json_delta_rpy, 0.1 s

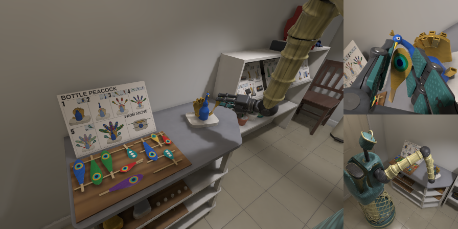R 774 -464 979, 90 41 -17, 7 -51 -86, 29. Base. Camera 204 158 1376, 74 -40 -54, -45 -89 4

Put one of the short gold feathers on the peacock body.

{"arm": {"position": {"x": 18.1, "y": -20.6, "z": 4.1}, "rotation": {"roll": -1.9, "pitch": -5.8, "yaw": -1.3}, "grip": 0.17}}
